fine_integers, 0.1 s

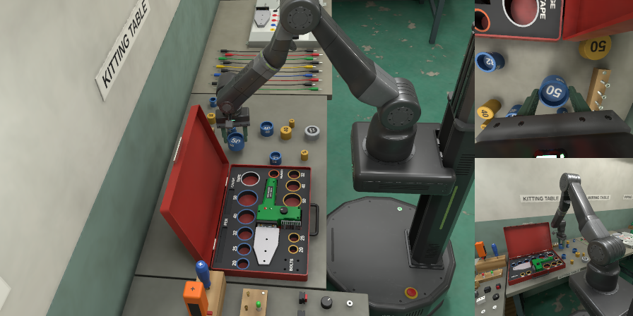R 568 -34 62, 0 0 -100, 99 14 0, 58. Base. Camera 313 1118 1191, 15 -68 -72, -99 -12 -9
56838,-3445,6244,20585,23699,-5,5828,0,0,0

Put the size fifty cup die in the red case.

55596,-2594,9806,20313,23935,-2,4836,-12,13,0
